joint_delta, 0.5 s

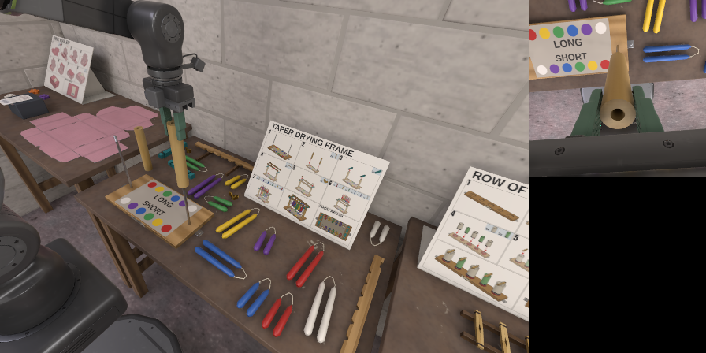R joints -4 12 94 0 74 3, 435 -40 350, 0 0 -100, 1 -100 0, 31. Torso joints 448. Base. Camera 88 -502 649, 69 39 -61, 55 -83 8

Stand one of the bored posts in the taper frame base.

R499593606500300501469 B500500500
